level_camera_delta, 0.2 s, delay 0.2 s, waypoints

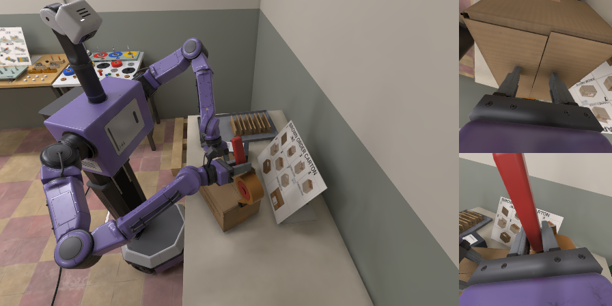R 59 594 515, 88 16 46, 48 -34 -81, 27. L -31 769 638, 22 90 -37, 86 -1 51, 60. Base. Camera 961, 1 72 69, 100 -1 0

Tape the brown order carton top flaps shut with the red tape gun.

R465512559485500492473 L501503500500500500499 B500500500
